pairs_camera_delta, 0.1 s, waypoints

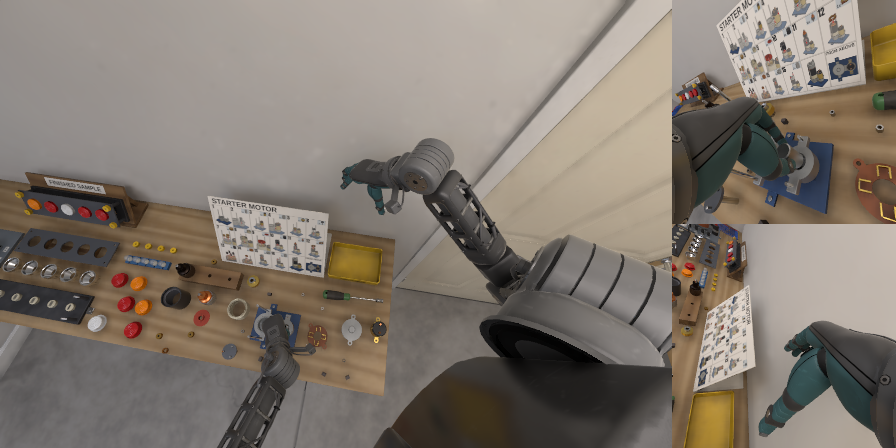R 66 -67 649, 0 43 90, -75 -60 28, 96, tips 15 -12 123, 21 106 124, 4 106 125, -13 107 122. L -175 343 860, -1 40 91, 48 81 -35, 9, tips 15 -31 124, 15 -65 125, 7 -45 62, -10 -43 55. Base. Camera 1026, 0 -43 -90

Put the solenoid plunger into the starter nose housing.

R: position x=+0 y=+0 z=+1 | L: position x=+1 y=+4 z=+9 rotation rx=-0.7 ry=-0.4 rz=+0.2 grip=-9 thumb thumb_x=+2 thumb_y=-14 thumb_z=-5 index index_x=+2 index_y=+14 index_z=-4 middle middle_x=+0 middle_y=+1 middle_z=+1 ring ring_x=+0 ring_y=+0 ring_z=+0 | base forward=+0 left=+0 turn_left=+0.0
